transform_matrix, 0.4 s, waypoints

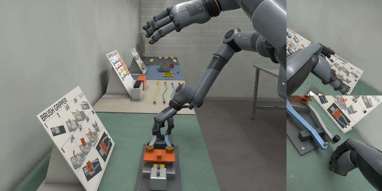R 507 -370 20, -1 -1 -100, 96 29 -1, 13, tips 17 33 123, 25 62 125, 6 63 124, -13 40 61. L 540 2 500, 49 -68 -55, -80 -60 4, 96, tips 17 13 122, 29 -106 123, 6 -107 125, -18 -107 121. Base. Camera 599 853 505, 0 -97 -23, -100 0 0
right matrix: -0.287 0.958 -0.009 0.507 0.958 0.287 -0.010 -0.370 -0.006 -0.012 -1.000 0.020; gripper: 0.013; thumb: 0.017 0.033 0.123; index: 0.025 0.062 0.125; middle: 0.006 0.063 0.124; ring: -0.013 0.040 0.061
left matrix: 0.362 -0.796 0.485 0.540 -0.416 -0.604 -0.680 0.002 0.834 0.044 -0.550 0.500; gripper: 0.096; thumb: 0.017 0.013 0.122; index: 0.029 -0.106 0.123; middle: 0.006 -0.107 0.125; ring: -0.018 -0.107 0.121
base: 0.000 0.000 0.000

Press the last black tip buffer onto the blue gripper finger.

right matrix: -0.312 0.950 -0.009 0.511 0.950 0.312 -0.009 -0.369 -0.006 -0.012 -1.000 0.057; gripper: 0.000; thumb: 0.019 0.050 0.117; index: 0.024 0.053 0.121; middle: 0.006 0.054 0.120; ring: -0.013 0.041 0.058
left matrix: 0.362 -0.796 0.485 0.540 -0.416 -0.604 -0.680 0.002 0.834 0.045 -0.550 0.501
